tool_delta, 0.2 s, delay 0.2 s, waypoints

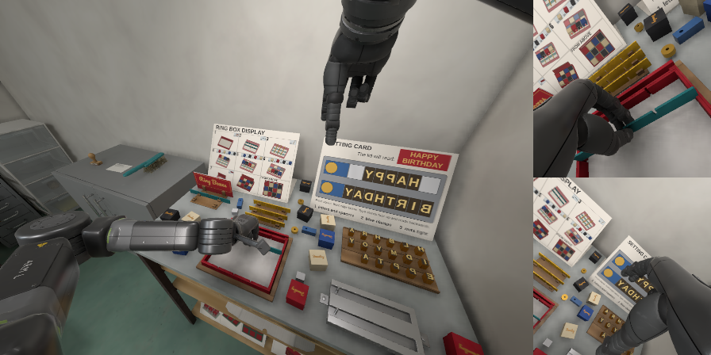R 108 104 304, 0 100 0, 25 0 97, 96, tips 15 -12 123, 24 105 124, 6 106 125, -10 40 66, -21 39 59. L -59 503 356, 3 99 11, -34 11 -93, 0, tips 15 -39 124, 24 -53 126, 7 -54 125, -10 -43 56, -22 -42 51. Base. Head 15 31. Camera 543, -1 58 82, 100 2 0

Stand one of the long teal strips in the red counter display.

R500500500500500500500t500500500i499500500m500500500r500499501l500500500 L499500502500500501501t501490496i498506498m500505498r500500500l501501500 E497500
